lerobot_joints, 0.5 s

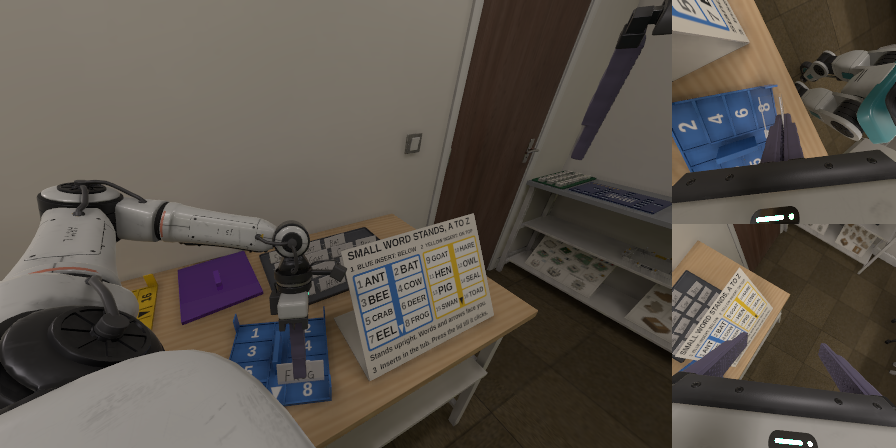R joints 130 -8 -90 37 -76 99 -141, 562 35 521, 40 6 -91, 14 -99 0, 128. L joints 41 91 -58 124 -76 77 -6, 260 326 102, -21 -30 -93, -54 -76 37, 2. Torso joints 393. Base. Camera 129 68 587, 57 66 -50, 75 -66 0
{"right_j1.pos": 129.9, "right_j2.pos": -8.3, "right_j3.pos": -90.2, "right_j4.pos": 36.6, "right_j5.pos": -76.2, "right_j6.pos": 98.8, "right_j7.pos": -140.9, "right_grip.pos": 100, "left_j1.pos": 41.4, "left_j2.pos": 91.4, "left_j3.pos": -57.6, "left_j4.pos": 124.3, "left_j5.pos": -76.0, "left_j6.pos": 77.4, "left_j7.pos": -6.2, "left_grip.pos": 2, "t1.pos": 392.7, "forward.pos": 0.0, "left.pos": 0.0, "turn_left.pos": 0.0}

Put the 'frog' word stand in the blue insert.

{"right_j1.pos": 129.9, "right_j2.pos": -8.2, "right_j3.pos": -90.2, "right_j4.pos": 36.7, "right_j5.pos": -76.1, "right_j6.pos": 98.8, "right_j7.pos": -140.9, "right_grip.pos": 100, "left_j1.pos": 39.5, "left_j2.pos": 88.6, "left_j3.pos": -59.1, "left_j4.pos": 122.1, "left_j5.pos": -79.1, "left_j6.pos": 75.8, "left_j7.pos": -6.3, "left_grip.pos": 0, "t1.pos": 392.7, "forward.pos": 0.1, "left.pos": 0.0, "turn_left.pos": 0.0}
